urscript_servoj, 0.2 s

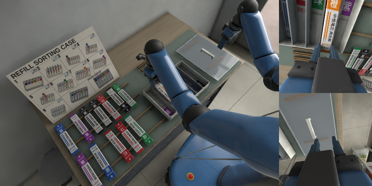R joints 34 -2 117 3 -110 -24, 376 -402 108, 10 -1 -99, -15 -99 0, 44. L joints -25 25 75 2 -106 -163, 518 4 79, -10 1 -99, 15 99 0, 33. Torso joints 709. Base. Camera 246 395 830, 35 -34 -87, -76 -65 -5
servoj([0.5892, -0.0311, 2.0406, 0.0459, -1.9175, -0.4173]) # right
rq_move(136) # right
servoj([-0.4368, 0.4417, 1.3112, 0.0333, -1.8511, -2.8456]) # left
rq_move(166) # left
set_torso([0.709])
set_base([0.000, 0.000, 0.0000])

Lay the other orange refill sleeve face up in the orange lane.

servoj([-0.4571, 0.3516, 1.4404, -0.0012, -1.7857, -2.8333]) # left
rq_move(255) # left
set_base([0.000, 0.000, 0.0004])
